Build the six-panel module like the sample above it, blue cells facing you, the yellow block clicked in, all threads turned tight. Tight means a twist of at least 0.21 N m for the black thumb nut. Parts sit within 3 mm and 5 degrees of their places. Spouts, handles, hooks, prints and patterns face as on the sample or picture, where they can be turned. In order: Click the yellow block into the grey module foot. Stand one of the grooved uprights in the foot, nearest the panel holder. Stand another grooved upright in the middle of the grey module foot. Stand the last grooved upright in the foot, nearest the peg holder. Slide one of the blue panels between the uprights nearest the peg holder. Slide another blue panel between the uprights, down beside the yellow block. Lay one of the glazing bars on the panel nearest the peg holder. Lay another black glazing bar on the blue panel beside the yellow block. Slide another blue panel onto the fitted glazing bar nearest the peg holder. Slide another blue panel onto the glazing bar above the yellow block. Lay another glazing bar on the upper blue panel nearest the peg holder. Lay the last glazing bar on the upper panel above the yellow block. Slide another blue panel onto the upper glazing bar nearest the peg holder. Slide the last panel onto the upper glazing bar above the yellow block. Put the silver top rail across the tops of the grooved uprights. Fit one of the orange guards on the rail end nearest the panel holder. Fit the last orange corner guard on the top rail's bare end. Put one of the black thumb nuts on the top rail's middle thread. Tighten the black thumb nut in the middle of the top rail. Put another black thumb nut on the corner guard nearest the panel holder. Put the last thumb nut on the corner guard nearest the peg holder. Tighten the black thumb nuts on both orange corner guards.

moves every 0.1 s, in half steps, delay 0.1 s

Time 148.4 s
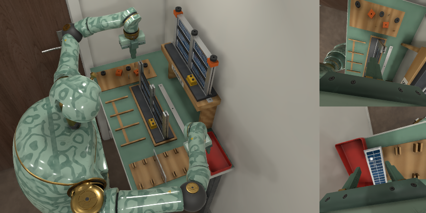C552 R545800416519598507409521465070e525731342 L470750521499600500593501536000e403720527

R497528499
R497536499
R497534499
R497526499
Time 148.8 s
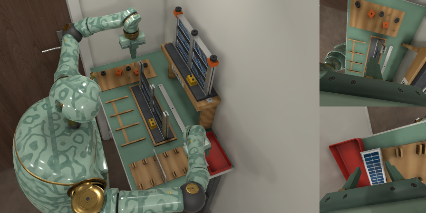C552 R545807416519598507409520465070e525735343 L470750521499600500593501536000e403720527

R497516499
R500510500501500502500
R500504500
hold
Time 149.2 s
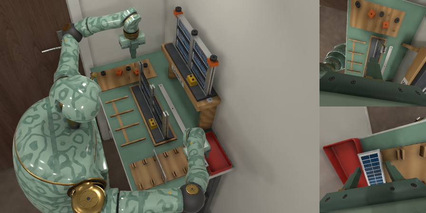C552 R545810416518598507409520465070e525736343 L470750521499600500593501536000e403720527

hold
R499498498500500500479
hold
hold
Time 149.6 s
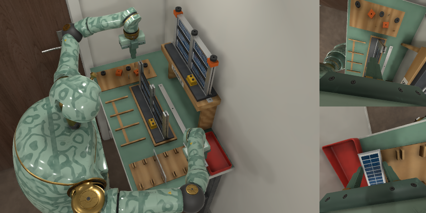C552 R544810416518598507409520465055e525736343 L470750521499600500593501536000e403720527

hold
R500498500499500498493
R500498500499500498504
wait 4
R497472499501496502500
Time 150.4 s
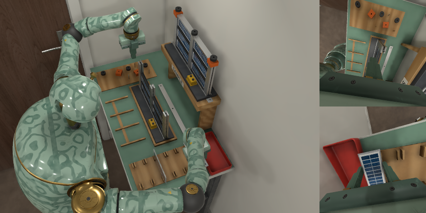C552 R545810416519598507409520464055e525736343 L470750521499600500593501536000e403720527

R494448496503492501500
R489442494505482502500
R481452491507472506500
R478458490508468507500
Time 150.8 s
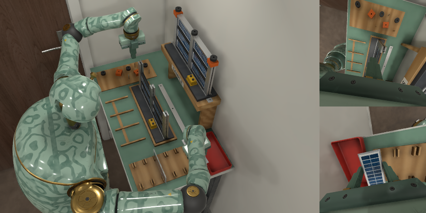C552 R542799415516598512414520454055e525731338 L470750521499600500593501536000e403720527

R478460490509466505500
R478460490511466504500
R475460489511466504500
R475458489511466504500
